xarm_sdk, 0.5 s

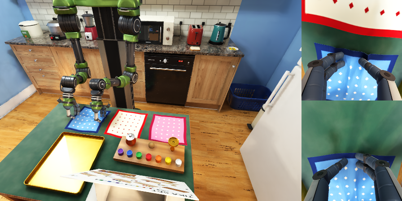R 505 -100 818, -1 0 -100, -100 -1 1, 17, tips 0 -18 146, 12 17 147, -12 16 147. L 505 90 817, -2 0 -100, 100 0 -2, 33, tips 0 25 145, 12 -27 147, -12 -23 147. Base. Camera 1140 531 1534, -77 -12 -63, -16 99 0
right.set_servo_cartesian([504.9, -100.1, 817.5, 179.2, -0.1, -89.7])
right.set_gripper_position(118)
right.move_thumb(0.0, -17.9, 145.8)
right.move_index(11.5, 17.1, 147.1)
right.move_middle(-11.5, 16.3, 146.7)
left.set_servo_cartesian([504.8, 90.3, 817.0, -178.9, -0.1, 90.3])
left.set_gripper_position(221)
left.move_thumb(0.0, 24.9, 145.3)
left.move_index(11.5, -27.0, 146.7)
left.move_middle(-11.5, -23.1, 146.7)
base.move(0.0, 0.0, 0.0)

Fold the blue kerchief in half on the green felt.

right.set_servo_cartesian([505.2, -100.1, 815.8, 179.1, -0.1, -89.7])
right.set_gripper_position(122)
right.move_thumb(0.0, -18.8, 146.2)
right.move_middle(-11.5, 16.5, 146.7)
left.set_servo_cartesian([502.8, 91.1, 815.2, -178.7, -0.1, 90.3])
left.set_gripper_position(371)
left.move_thumb(0.0, 39.5, 145.4)
left.move_index(11.5, -34.4, 146.6)
left.move_middle(-11.5, -30.0, 146.6)
base.move(0.1, 0.0, 0.0)
